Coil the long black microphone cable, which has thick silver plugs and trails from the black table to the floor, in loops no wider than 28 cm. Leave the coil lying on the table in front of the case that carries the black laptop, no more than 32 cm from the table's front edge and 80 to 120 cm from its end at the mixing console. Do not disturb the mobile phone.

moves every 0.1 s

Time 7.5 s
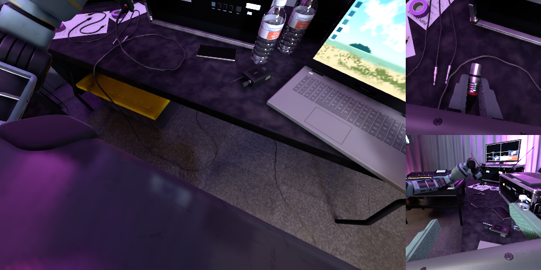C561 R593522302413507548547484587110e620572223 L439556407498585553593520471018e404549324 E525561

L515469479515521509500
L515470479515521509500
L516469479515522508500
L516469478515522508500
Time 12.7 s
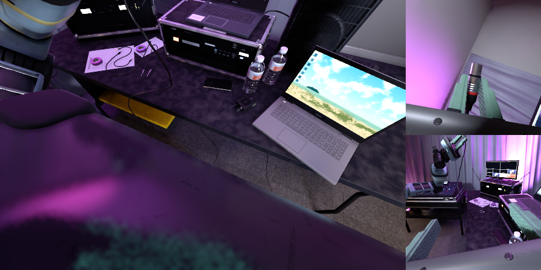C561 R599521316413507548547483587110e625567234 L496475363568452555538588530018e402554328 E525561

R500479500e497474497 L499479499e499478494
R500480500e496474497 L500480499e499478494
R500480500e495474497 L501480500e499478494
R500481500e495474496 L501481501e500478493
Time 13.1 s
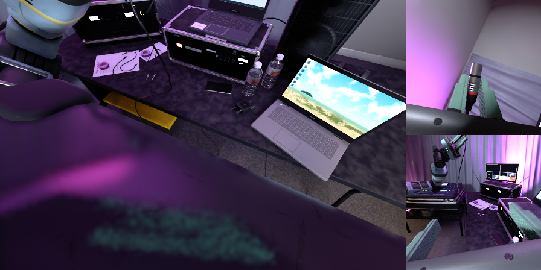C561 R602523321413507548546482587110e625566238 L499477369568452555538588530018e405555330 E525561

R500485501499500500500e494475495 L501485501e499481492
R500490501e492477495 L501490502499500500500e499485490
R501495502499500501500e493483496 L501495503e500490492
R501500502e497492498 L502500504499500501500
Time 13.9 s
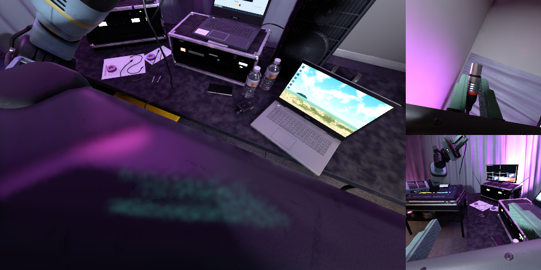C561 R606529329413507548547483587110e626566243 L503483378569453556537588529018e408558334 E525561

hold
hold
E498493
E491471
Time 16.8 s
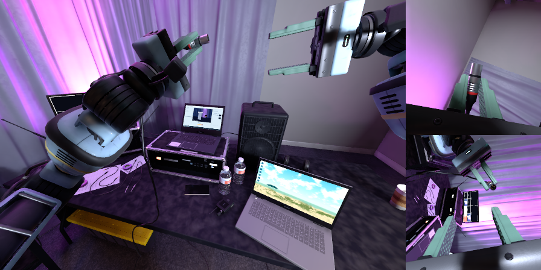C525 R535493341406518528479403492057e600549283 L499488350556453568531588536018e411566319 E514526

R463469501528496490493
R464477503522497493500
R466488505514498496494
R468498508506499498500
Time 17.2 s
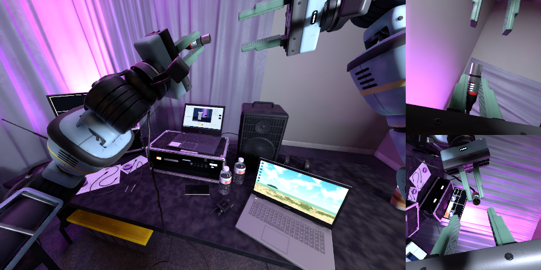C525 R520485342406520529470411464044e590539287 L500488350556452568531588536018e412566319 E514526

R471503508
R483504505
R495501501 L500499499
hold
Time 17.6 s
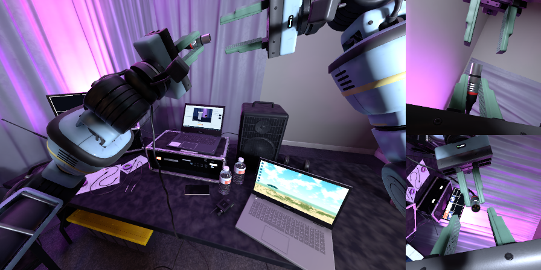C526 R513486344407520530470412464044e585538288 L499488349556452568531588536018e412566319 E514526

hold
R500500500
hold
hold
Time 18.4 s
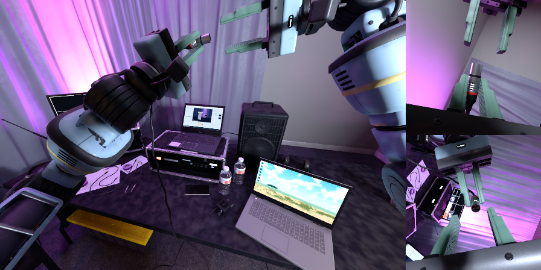C526 R513486344407520530470412464044e585538288 L499488349556452568531588536018e412566319 E514526

hold
R490502503500500500496
R479503506500500500492
R473503507
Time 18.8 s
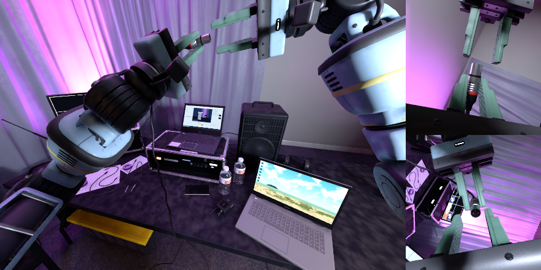C526 R507487346407520530470412464036e582538289 L499488349556452568531588536018e412566319 E514526

R475502506
R486502504
hold
R501500500
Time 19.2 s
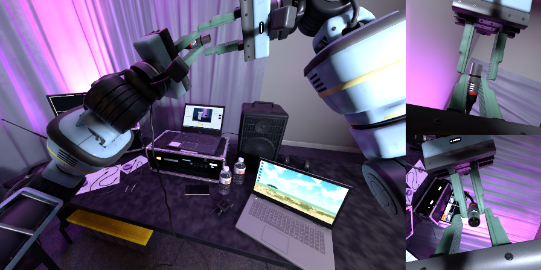C526 R502488348407520530470412464036e578537289 L499488349556452568531588536018e412566319 E514526

R500500500500500500464
hold
hold
hold
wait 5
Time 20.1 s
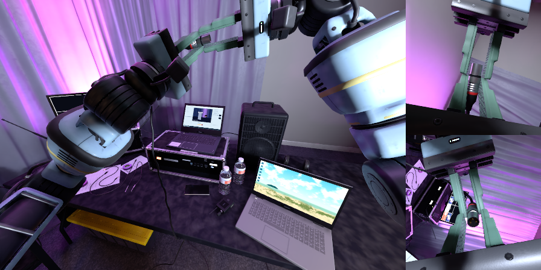C526 R502487347406520530470411464025e578537289 L499488349556453568530588536018e412566319 E514526

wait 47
R500501500500501500510
R502500501500501500507
R504500501
hold
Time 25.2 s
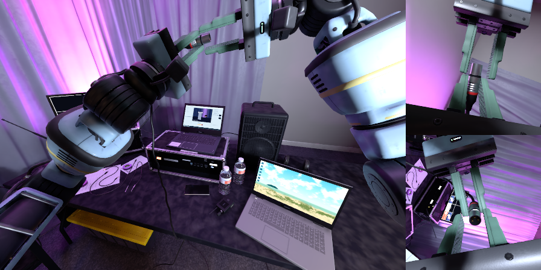C526 R503487348407520530470411464032e579537289 L499488349556452568531588537018e412566319 E514526

hold
R500500500500500500468
hold
hold
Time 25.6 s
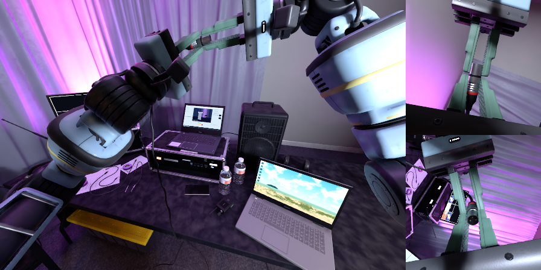C526 R503487348407519530470412464016e579537289 L500489350556453568530588536018e412566319 E514526

hold
hold
hold
L500499500500500500540
L500499500500500500540
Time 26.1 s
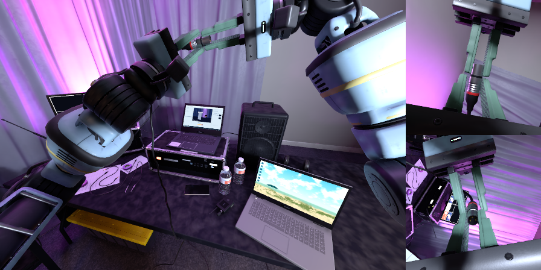C526 R503488348407520530470411465016e579537289 L500488349556453568530588536031e412566319 E514526

L500500500500500500540
L500501500500500500528
hold
hold
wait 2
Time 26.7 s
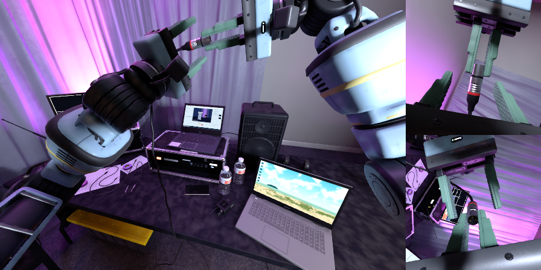C526 R503488348407520530470412465016e579537289 L499488349556453568530588536066e412566319 E514526

R504499498490502503500 L501500501499500497500
R509498493471506509500 L503500502496498494500
R514498490458509513500e511505498 L505499501494497491500
R515498489454509515500 L505497499495497490500
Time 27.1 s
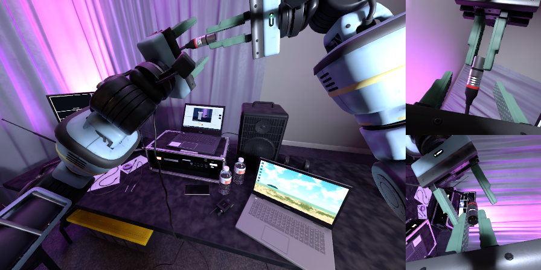C526 R507487345407521530479402502016e582538289 L501488350551452571536587533066e418568321 E514526

R514498489453510515500 L504497499495497490500
R513498489453510515500 L503497500494496490500
R513497489454510515500 L503497499494496490500
R514498489454509515500 L503498499495497490500
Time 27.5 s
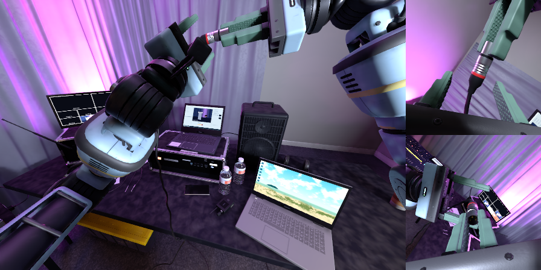C526 R513486340407520530506426567016e589539287 L502487349539451578548583528066e431570323 E514526

R513498489453509515500 L503498499495497490500
R512498490453510515500 L503498500495496490500
R511497490453510514500 L503497499495496489500
R511498489453509514500e511500495 L504497498494497489500
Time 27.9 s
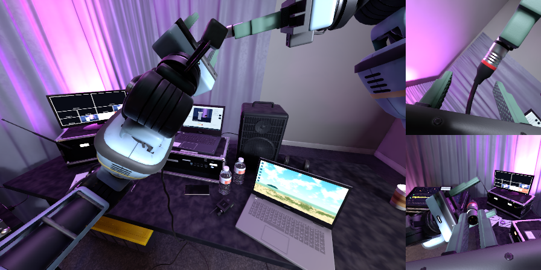C526 R518485336407520530529491595016e595538284 L503486349527452583559577525066e442570323 E514526

R511498489453510515500 L504498498494497490500
R511498491453510515500 L503498499495497490500
R512498492454510514500 L503498499495497490500
R513498494454509514500 L503498499495497490500
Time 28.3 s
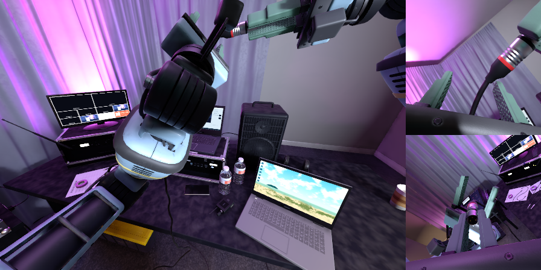C526 R523485332407520530536560571016e601538281 L505485348516456588570568522066e454569322 E514526

R514498496453509515500 L503498499496497493500
R514498498453510515500 L502500500498498497500
R514498498453510514500 L500500500
R513498497453510514500
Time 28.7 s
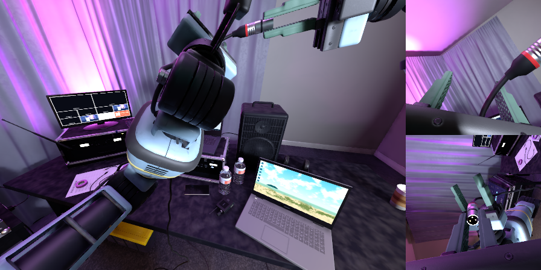C526 R529484330407520530523597508016e607536277 L506484348511458590573564521066e458568321 E514526

R513498497453510515500
R514498498454510515500e510497492
R514498498454510514500e509496492
R514498497453510514500 L500500500
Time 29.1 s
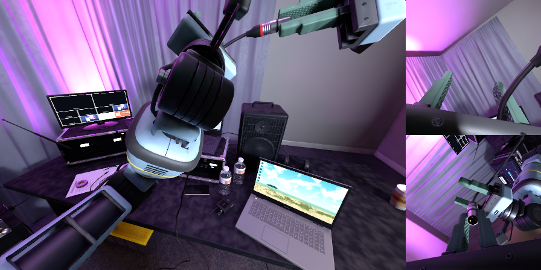C526 R535483329407520530498580440016e611534273 L506484348511458590573564522066e458568321 E514526

R515498497453510515500
R515497497454510515500
R515497498454510515500
R515497498453510515500
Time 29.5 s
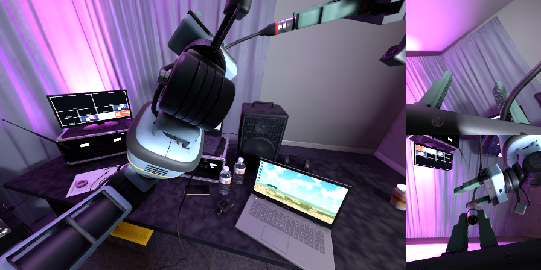C526 R541483328407520530474519405016e616532268 L506485348511458590574564522066e458568321 E514526

R512498498464508511500
R507499499483504505500
hold
hold
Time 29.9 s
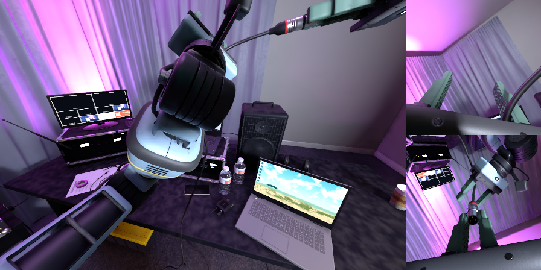C525 R544483327407520530467484407016e618530266 L506485348511458590574564522066e459568321 E514526

hold
hold
hold
hold
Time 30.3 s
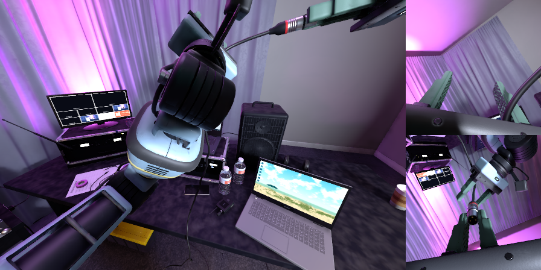C526 R544483327407520530467484407016e618530266 L506485348511458590574564522066e459568321 E514526

hold
hold
hold
hold
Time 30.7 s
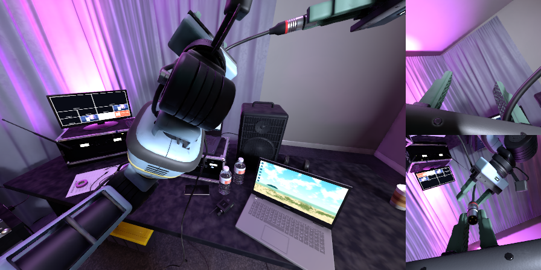C526 R544483327407520530467484407016e618530266 L506485348511458590574564522066e459568321 E514526

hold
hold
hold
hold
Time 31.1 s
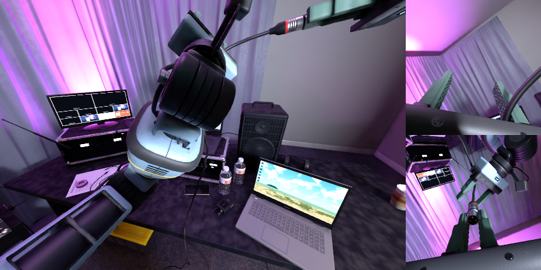C526 R544483327407520530467484407016e618530266 L506485348511458590574564522066e459568321 E514526

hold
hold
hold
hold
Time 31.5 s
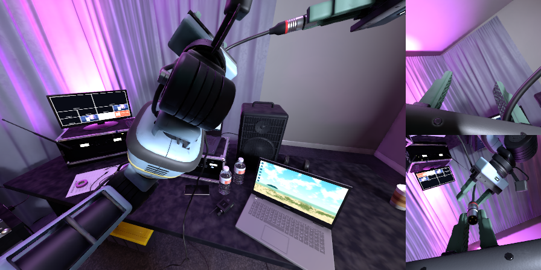C526 R544482327407520530467484407016e618530266 L506485348511458590574564522066e459568321 E514526

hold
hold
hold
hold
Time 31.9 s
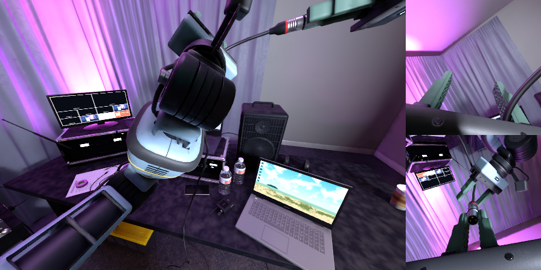C526 R544482327407520530467484407016e618530266 L506485348511458590574564522066e459568321 E514526

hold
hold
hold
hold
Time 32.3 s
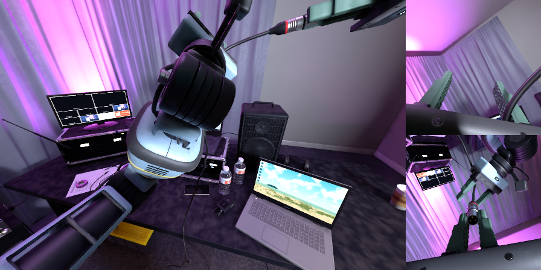C526 R544482327407520530467484407016e618530266 L506485348511458590574564522066e459568321 E514526

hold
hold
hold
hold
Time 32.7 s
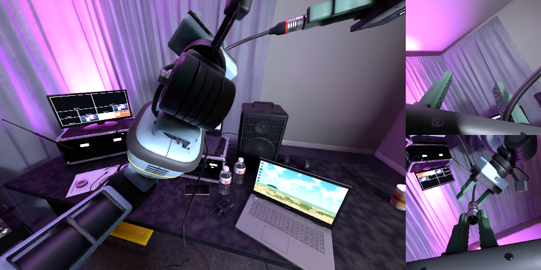C526 R544482327407520530467484407016e618530266 L506485348511458590574564522066e459568321 E514526

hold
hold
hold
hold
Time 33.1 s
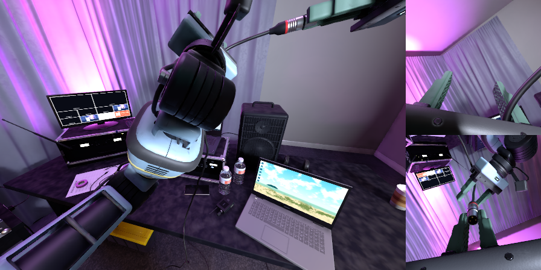C526 R544482327407520530467484407016e618530266 L506485348511458590574564522066e459568321 E514526

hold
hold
L499500500500500500460
L499500500500500500460
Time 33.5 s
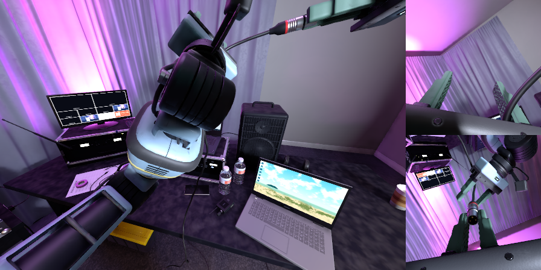C526 R544483327407520530467484407016e618530266 L506485348510458590574564522062e459568321 E514526

L499500500500501500460
L499500500500501500460
L497500501500500500467
L497499500
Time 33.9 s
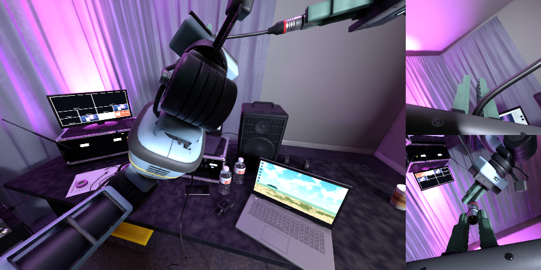C526 R544482327406519529468484407016e618530266 L507485348511458590574564521006e459568321 E514526

L497499500
hold
hold
hold
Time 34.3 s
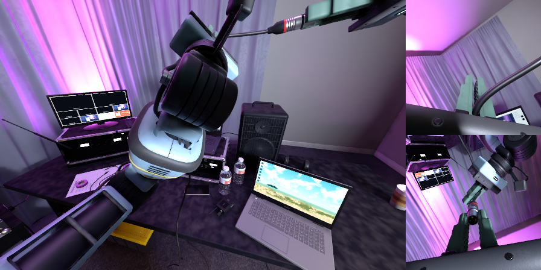C526 R544482327406519529468484407016e618530266 L507485348510458590573564522006e459568321 E514526

hold
R505511501508503508500
R505522502516505516500
R505527501518505520500
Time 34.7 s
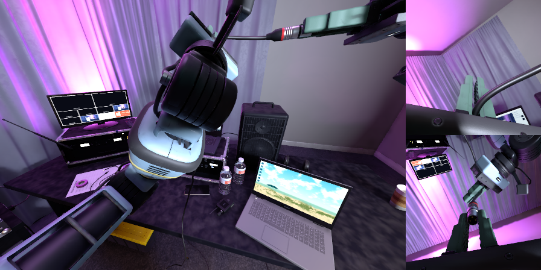C525 R544487328406505533467490406016e623541264 L506485348510458590573564522006e459568321 E514526

R502524499518505520500
R499524498518505520500
R498524498519504520500e490570499
R500525498519504520500e476576503
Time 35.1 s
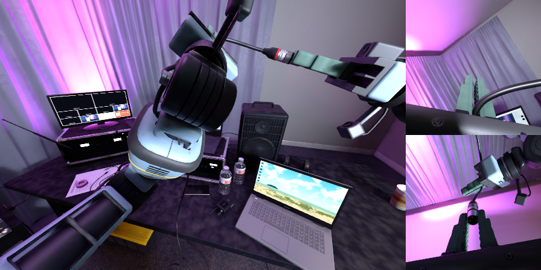C525 R542497326411468533463505407016e624568263 L506485348510458590573564522006e459568321 E514526

R503524499516505519528e466575502
R505515499510505513500e475549499
R503506499
hold
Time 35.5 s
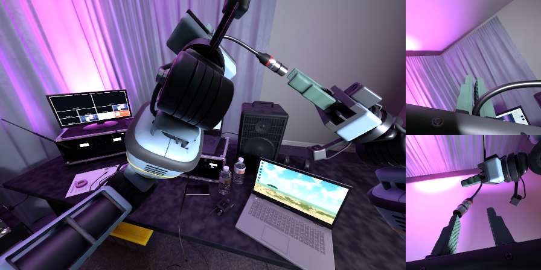C526 R543504326421448531457512411044e614589263 L506484348511458590574564521006e459568321 E514526

R501503499500500500506
R512515494500501499500
R522528488499502497506
R517539486497504493500
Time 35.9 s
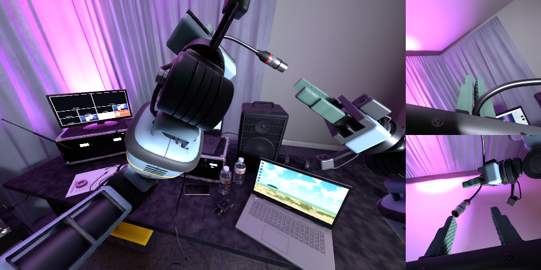C526 R548510323420449533456512411056e617593256 L506484348511458590574564521006e459568321 E514526

R503545487495506489506
R493550489493508487500
R488552490493509486507e527489462
R488553489493509485500e526480465
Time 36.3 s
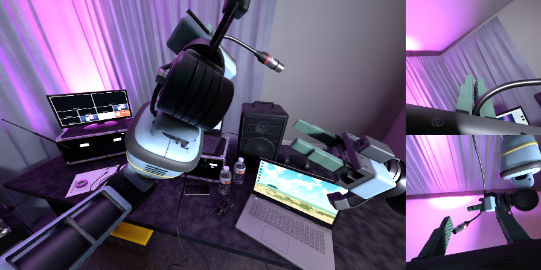C526 R547532318417468546448513416069e629592239 L506484348511458590574564521006e458568321 E514526

R489551489493508485506e526471469
R492537492495506489500e519472479
R495523496497504494500e512479489
R496517498497503495500e509482494
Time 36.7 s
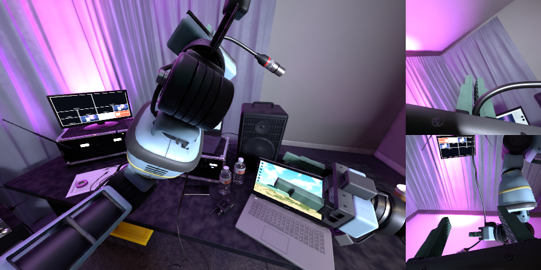C525 R543549315419485556442516420075e637581229 L506484348511457590574564522006e458568321 E514526

R496517498497503495500e508481495
R497515497498503495500e507479496
R497516496498502496500e506482496
R496517497497502496505e501498498
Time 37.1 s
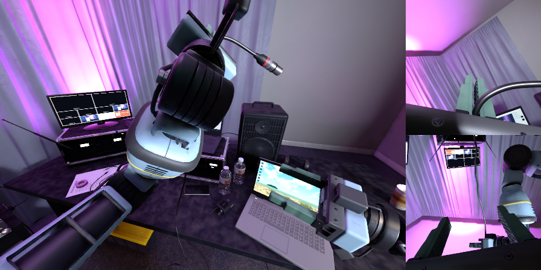C525 R542556313420493560440517422075e640573227 L506485348511458590574564521006e458568321 E514526

R495515498498502496500e493524499
R496516499498502497500e488538499
R497517500498502497500e487537498
R497517500498503497500e486532498
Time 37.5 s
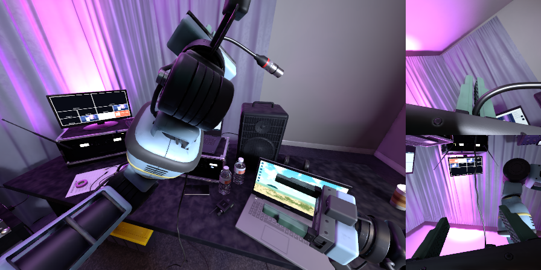C526 R540563312422499562439517423080e636586227 L506485348511458590574564521006e458568321 E514526

R496516500498503498500e486528498
R494522501497502497504e484529498
R489535503496503497500e476538497
R484546505495504497504e465549494
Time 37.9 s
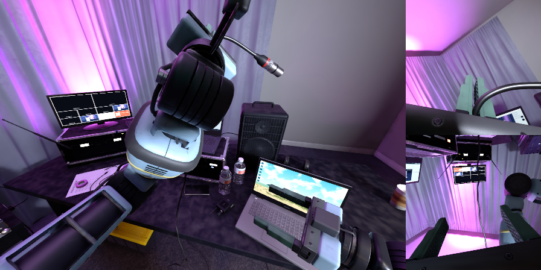C525 R536574313424505565436516425084e628600226 L506484348511458590574564521006e458568321 E514526

R483550506495504496500e457552490
R483550506495504496503e452548486
R483551505494504497500e449544483
R483550505494504497504e447538481
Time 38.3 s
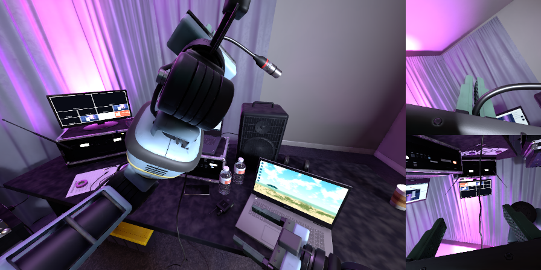C525 R529597315429514569433514427091e608621220 L506484348511458590574564521006e458568321 E514526

R483550506495503496500e445532480
R483549506495503496504e449524481
R483551505494504497500e461516485
R486542504495504497500e476509491
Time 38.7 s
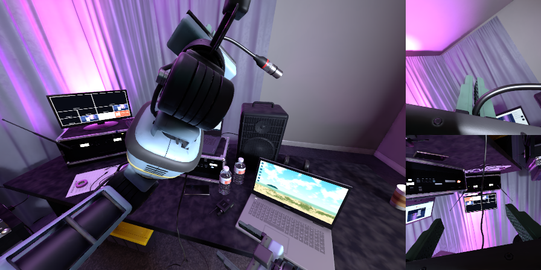C525 R521619318433524571430511430099e587632212 L506484348511458590574564521006e459568321 E514526

R493522502e489503497
R498505501
hold
hold
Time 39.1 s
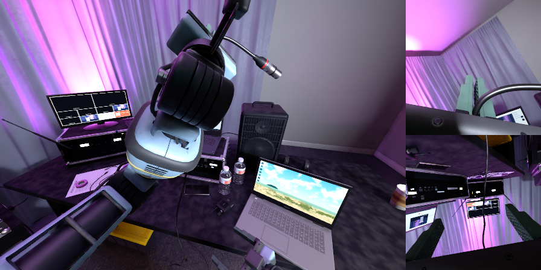C526 R519625319435526571429511431099e584633211 L506484348511458590574564521006e458568321 E514526

hold
hold
hold
hold
